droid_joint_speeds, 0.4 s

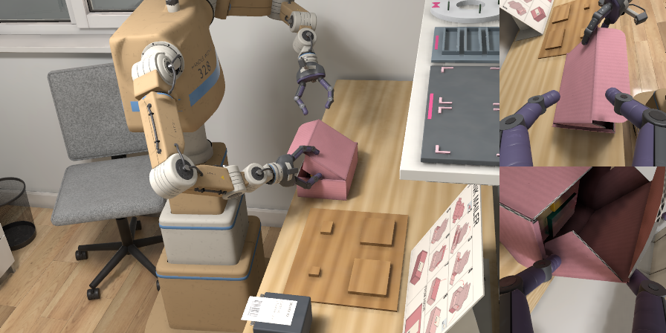R joints 24 54 -74 106 17 0 23, 423 -160 110, 69 68 -25, -10 43 90, 53, tips 0 -34 146, 0 35 147. L joints 74 37 -82 107 -41 -4 145, 413 22 204, 18 -76 -63, -96 -1 -27, 55, tips 0 36 146, 0 -36 146. Torso joints 553. Base. Camera 605 -1792 1140, -19 83 -53, 98 16 -11

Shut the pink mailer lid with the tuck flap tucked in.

[-0.02, -0.01, 0.02, -0.01, 0.00, -0.01, 0.09, 0.57, 0.000, -0.005, 0.001, 0.000, 0.000, 0.000, -0.16, -0.56, -0.10, -0.31, 0.06, -0.29, 0.14, 0.57, 0.000, 0.000, 0.000, 0.000, 0.000, 0.000, 0.000, 0.000, 0.000, 0.000]
